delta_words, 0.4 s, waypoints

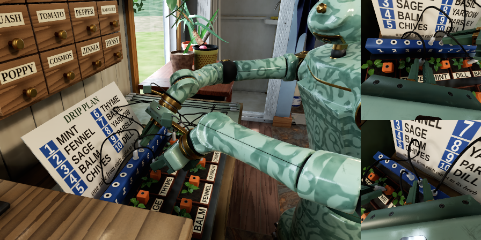R -114 391 659, -59 72 -35, -50 1 87, 11. L -61 394 545, -65 66 38, 50 -1 87, 12. Base. Camera 463, 0 44 90, 100 1 0

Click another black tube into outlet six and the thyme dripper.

R down 14 tipaway 0 close 11 L down 12 tipaway 0 close 12 B500500500
